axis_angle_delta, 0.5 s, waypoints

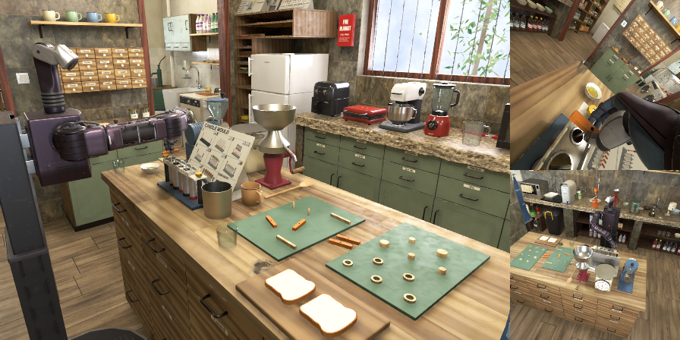R 503 179 1083, 0 -1 -100, -5 100 -1, 10, tips 13 29 104, 19 51 105, 5 51 105, -9 36 47, -18 35 42. Base. Camera -87 -1324 1537, 54 77 -33, 82 -58 -1

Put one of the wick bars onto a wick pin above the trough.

position: 0.0 0.0 -1.3; rotation: -0.69 -0.51 0.52 0.1; gripper: 0.0; thumb: 0.1 1.1 -0.4; index: -0.1 -0.5 -0.2; middle: 0.0 -0.6 -0.3; ring: 0.0 -0.1 0.0; little: 0.0 0.0 0.0
base: 0.0 0.0 0.0
